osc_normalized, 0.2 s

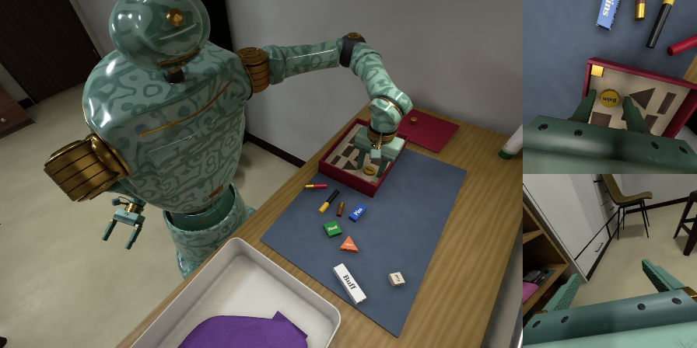R -132 -323 497, 36 -89 -28, -93 -36 -4, 110. L 510 315 790, 1 0 -100, -100 -6 -1, 48. Base. Camera 657 -242 1367, -50 45 -74, 74 67 -9

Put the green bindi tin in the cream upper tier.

[0.000, 0.000, 0.000, 0.000, 0.000, 0.000, -1.00, 0.002, 0.001, 0.072, 0.000, 0.000, 0.000, 0.13, 0.000, 0.000, 0.000]
